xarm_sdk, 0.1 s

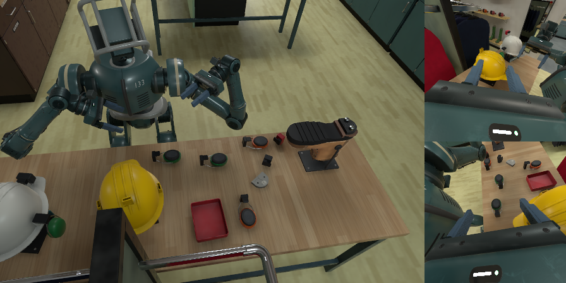R 275 -16 323, 1 81 -59, 100 2 4, 102. L 310 246 432, 56 -79 -23, -83 -55 -13, 50. Base. Camera 1004 187 1087, -60 13 -79, 16 99 4
right.set_servo_cartesian([274.8, -16.2, 322.9, 176.2, -53.9, 94.3])
right.set_gripper_position(788)
left.set_servo_cartesian([309.8, 245.5, 431.5, -150.5, -74.8, -85.0])
left.set_gripper_position(390)
base.move(0.0, 0.0, 0.0)

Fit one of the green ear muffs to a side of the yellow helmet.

right.set_servo_cartesian([272.2, 18.2, 278.7, 177.4, -46.2, 92.8])
left.set_servo_cartesian([327.0, 246.4, 409.7, -149.8, -70.7, -89.4])
base.move(0.0, 0.1, 0.0)
